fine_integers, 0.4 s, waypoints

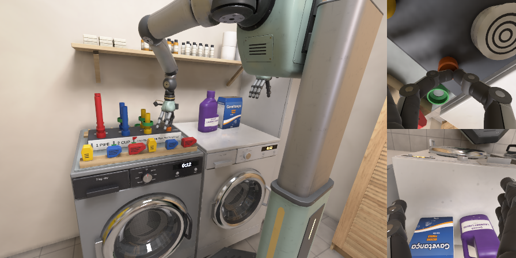R 322 -353 302, 0 0 -100, 0 100 0, 126, tips 0 -75 145, 23 74 147, 0 74 147, -23 74 147. L 586 111 101, 2 -1 -100, 58 -82 2, 0, tips 0 11 141, 23 -99 132, 0 -4 141, -23 -98 133. Base. Camera -311 617 409, 76 -58 -30, -59 -80 6
32170,-35280,30182,8,31414,-56,12610,0,-7531,14509,2303,7364,14674,0,7364,14674,-2303,7364,14674,58622,11119,10145,29758,9453,238,0,0,1072,14149,2303,-9925,13224,0,-428,14107,-2303,-9819,13275,0,0,0

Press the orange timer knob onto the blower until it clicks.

32475,-35207,30191,12,31433,-79,12610,0,-7528,14510,2303,7361,14675,0,7360,14675,-2303,7361,14675,58137,11626,8779,29979,9519,11,292,0,1477,14348,2303,-9876,13303,0,-923,14507,-2303,-9886,13290,5,5,0
